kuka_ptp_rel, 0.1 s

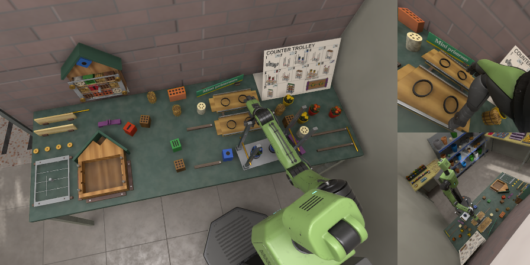R joints 17 15 82 -60 18, 593 -311 112, 6 -7 -100, 94 -32 8, 96, tips 16 -24 116, 21 117 117, 4 118 118, -12 119 114. Torso joints 802. Base. Camera 170 232 1381, 33 -19 -92, -50 -87 -1

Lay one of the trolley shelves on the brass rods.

PTP_REL {A1 0.49, A2 -0.83, A3 -1.20, A4 0.04, A5 0.16}
